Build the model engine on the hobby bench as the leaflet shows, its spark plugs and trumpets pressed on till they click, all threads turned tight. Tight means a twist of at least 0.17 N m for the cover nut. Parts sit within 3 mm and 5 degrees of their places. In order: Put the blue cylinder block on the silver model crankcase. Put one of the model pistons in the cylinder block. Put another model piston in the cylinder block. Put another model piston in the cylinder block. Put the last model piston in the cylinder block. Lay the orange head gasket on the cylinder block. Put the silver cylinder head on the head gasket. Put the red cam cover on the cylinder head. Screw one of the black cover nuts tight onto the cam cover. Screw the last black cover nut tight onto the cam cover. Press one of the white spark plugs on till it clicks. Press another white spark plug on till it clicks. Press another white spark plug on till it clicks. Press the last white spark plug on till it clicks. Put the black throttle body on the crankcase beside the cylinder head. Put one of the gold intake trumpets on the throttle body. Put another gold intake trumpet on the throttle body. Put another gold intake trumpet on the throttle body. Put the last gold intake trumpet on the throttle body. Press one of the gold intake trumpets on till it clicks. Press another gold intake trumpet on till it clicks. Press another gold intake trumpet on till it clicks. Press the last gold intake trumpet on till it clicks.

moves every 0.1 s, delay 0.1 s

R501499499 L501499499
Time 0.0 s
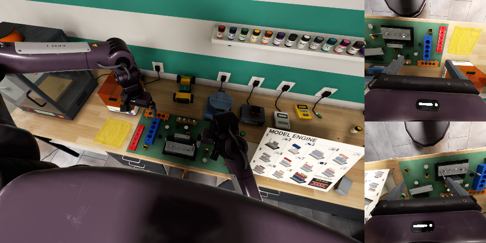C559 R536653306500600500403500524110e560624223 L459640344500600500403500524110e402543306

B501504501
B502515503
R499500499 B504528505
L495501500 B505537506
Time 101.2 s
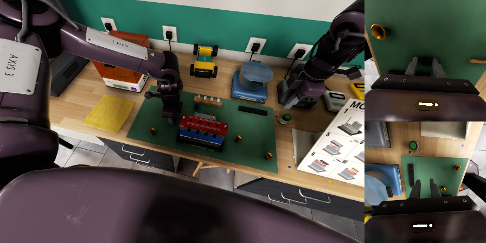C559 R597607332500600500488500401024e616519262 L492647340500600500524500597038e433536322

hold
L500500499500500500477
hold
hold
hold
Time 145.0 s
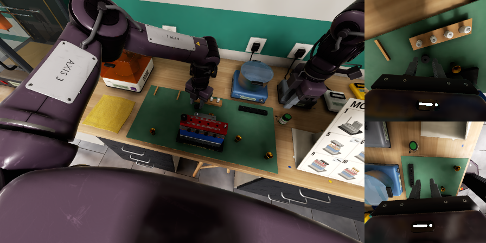C559 R597607332500600500488500401024e616519262 L521644357500600500581500442038e464540323

L499505499
L499502499
hold
L498500499
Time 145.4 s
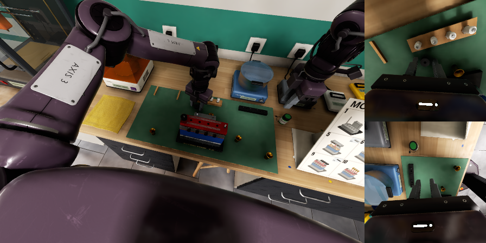C559 R597607332500600500488500401024e616519262 L521647357500600500581500442038e464541323

L498500499500500500477
hold
hold
hold
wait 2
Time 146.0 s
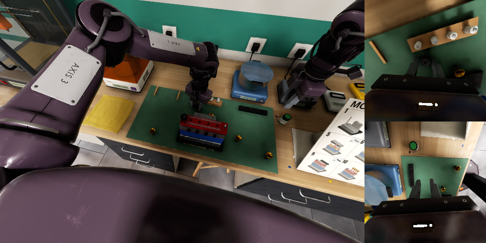C559 R597607332500600500488500401024e616519262 L521647357500600500581500442024e464541323

hold
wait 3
L499498499
hold
hold
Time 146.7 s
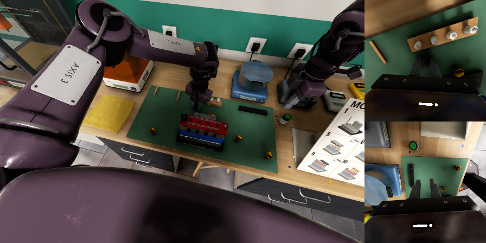C559 R597607332500600500488500401024e616519262 L521647357500600500581500442023e464541323

hold
L498494499
L499486498500498499500
L502475492500491499500
L506466484500482500500
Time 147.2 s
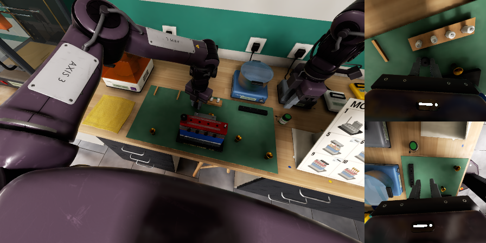C559 R597607332500600500488500401024e616519262 L521643357500600500583500445023e461538323

L510459475500471501500
L513457468500462500500e499483497
L514456465500458500500e502476494
L514457465499458500500e507469490
